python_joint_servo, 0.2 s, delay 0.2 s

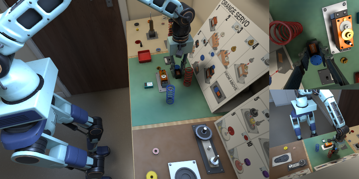R joints -8 62 1 67 -1 52 -75, 652 91 25, 0 0 -100, -99 11 0, 29. Torso joints 401. Base. Camera 422 -460 589, 1 66 -75, 98 -17 -14
arm.servo_j([-0.135, 1.075, 0.017, 1.165, -0.018, 0.904, -1.305])
arm.gripper.move(0.029)
torso.move(0.401)
base.move(0.000, 0.000, 0.000)

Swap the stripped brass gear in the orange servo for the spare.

arm.servo_j([-0.145, 1.056, -0.002, 1.172, 0.003, 0.914, -1.317])
arm.gripper.move(0.000)
